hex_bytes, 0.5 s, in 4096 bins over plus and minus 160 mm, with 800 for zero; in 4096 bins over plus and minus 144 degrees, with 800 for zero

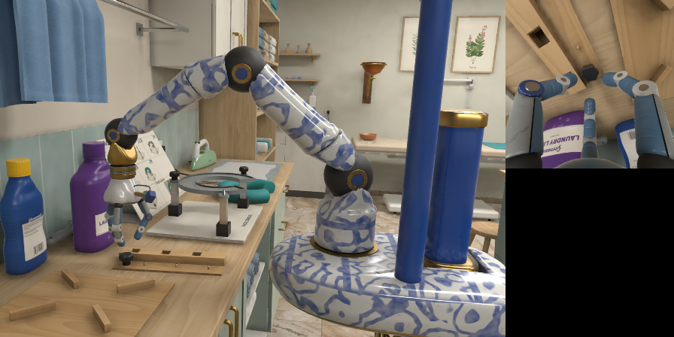R -304 372 963, 0 100 0, -88 0 -47, 40, tips 0 -28 146, 24 14 147, -25 14 147. Base. Camera 452, 0 20 98, 100 -2 0

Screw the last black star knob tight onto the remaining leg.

7F980D9C7801801818C268008118077DA7F580281E7F4802800800800
